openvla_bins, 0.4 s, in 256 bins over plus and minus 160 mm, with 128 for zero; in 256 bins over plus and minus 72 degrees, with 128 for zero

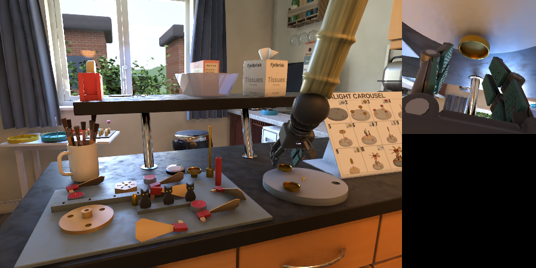R 271 75 821, -2 61 79, -100 0 -2, 57. Base. Camera 311, 0 -98 -21

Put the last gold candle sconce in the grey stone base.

117 97 85 122 160 162 142 128 128 128
